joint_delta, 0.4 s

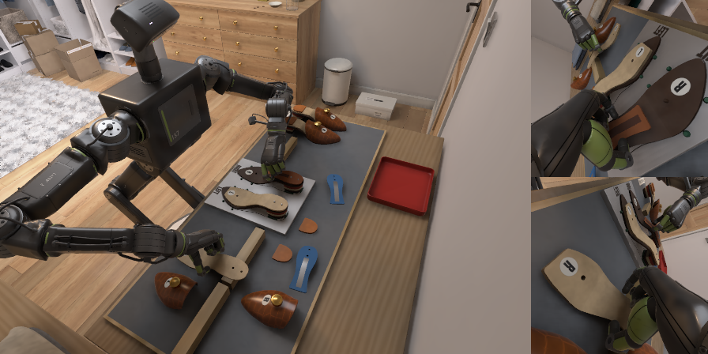R joints 64 88 -77 120 110 -42 -81, 394 -293 33, 45 -1 -89, -1 100 -1, 31, tips 15 14 109, 16 76 106, 6 45 63, -11 43 56, -22 42 51. L joints 52 41 -53 124 69 -72 -27, 405 60 56, 32 0 -95, 0 100 0, 22, tips 17 -21 107, 17 -71 108, 6 -45 63, -10 -43 56, -22 -42 51. Torso joints 328. Base. Camera 758 -614 775, -37 62 -69, 88 47 -5

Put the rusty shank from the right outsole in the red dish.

R500500500500500500500485t501513497i502489496m500500501r500500500l501500500 L493513501549437515512485t500493498i501508497m500501501r500500500l501501501 B500500500
